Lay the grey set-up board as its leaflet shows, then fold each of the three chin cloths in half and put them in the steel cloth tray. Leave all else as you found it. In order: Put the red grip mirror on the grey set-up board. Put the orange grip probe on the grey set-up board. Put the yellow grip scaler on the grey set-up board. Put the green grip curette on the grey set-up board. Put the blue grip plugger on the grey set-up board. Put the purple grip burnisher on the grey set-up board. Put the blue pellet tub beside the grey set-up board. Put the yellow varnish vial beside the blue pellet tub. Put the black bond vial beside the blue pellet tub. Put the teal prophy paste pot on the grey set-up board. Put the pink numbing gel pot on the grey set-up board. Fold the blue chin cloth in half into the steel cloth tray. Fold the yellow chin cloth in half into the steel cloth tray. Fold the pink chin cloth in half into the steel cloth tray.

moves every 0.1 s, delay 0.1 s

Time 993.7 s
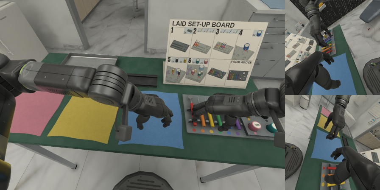C551 R556597298500600501415500552063t515508625i524586625m506586626r490541566l478539559e638566240 L511599298500600499402500478064t515492625i524414625m506413625r490460566l479460559e410556310 E506549

R489502509500513500500 L487502512501485500500
R489502509500514500500 L488501512501485500500
R490502509500514500500 L488501511500485500500
R490502509500514500500 L487501511500484500500
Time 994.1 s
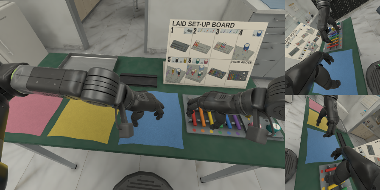C551 R552598302500600501427500568063t515508625i524586625m506586626r490541566l478539559e635571246 L506599303500600500409500458064t515492625i524414625m506413625r490460566l479460559e406557307 E506549

R489502509500513500500 L487502511500484500500
R489503508500513500500 L487502512500485500500
R489503509500514499500 L488501512500485500500
R490502509500514499500 L488501511500485501500e496497498
